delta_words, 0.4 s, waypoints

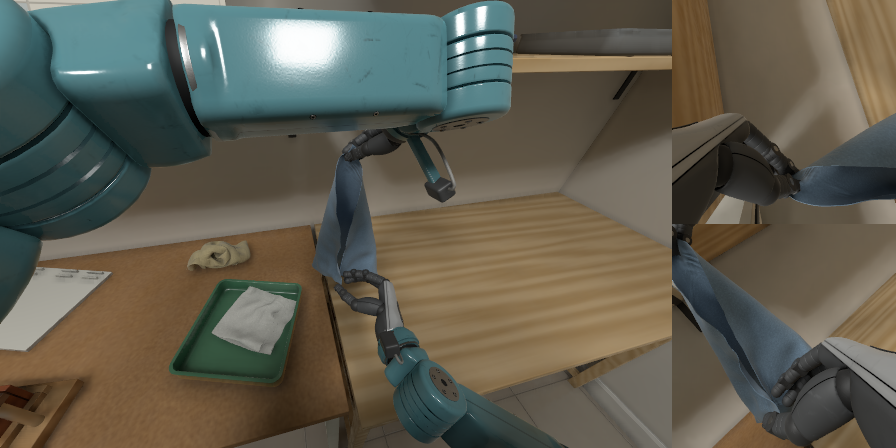R 19 376 285, -81 18 56, 57 0 82, 18, tips 15 30 124, 21 63 126, 4 63 125. L 29 144 378, -66 61 43, -51 5 -86, 0, tips 15 -43 124, 22 -51 126, 4 -44 123. Base. Head -12 38. Camera 551, 0 62 79, 100 0 0

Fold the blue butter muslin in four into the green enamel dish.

R left 14 down 1 away 16 tipaway 0 open 1t500500500i500500499m500500500 Lt504471486i497522489m501506497 B500500500 E499500
